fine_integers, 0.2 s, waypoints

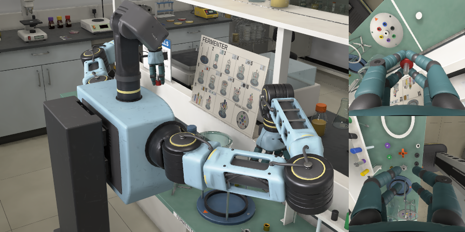R 360 -225 309, 0 0 -100, -100 4 0, 19, tips 19 -17 131, 19 18 131, -19 17 131, -19 -17 131. L 457 560 322, 6 -6 -100, 57 82 -2, 0, tips 19 4 131, 19 -7 131, -19 -5 131, -19 6 131. Base. Camera -390 -948 925, 48 78 -41, 85 -52 0
35972,-22450,30928,-21785,22584,-31,1867,1871,-1733,13150,1857,1754,13112,-1857,1749,13134,-1857,-1723,13126,45651,55967,32157,9236,29235,-625,0,1878,399,13101,1857,-705,13145,-1857,-540,13085,-1857,597,13059,0,0,0

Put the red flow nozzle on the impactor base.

35967,-22267,30969,-21794,22580,15,1871,1870,-1726,13153,1857,1717,13102,-1857,1761,13133,-1857,-1738,13151,45647,56149,32068,9233,29225,-664,12,1864,-592,12639,1857,784,12451,-1857,790,12434,-1857,-636,12489,-10,4398,2
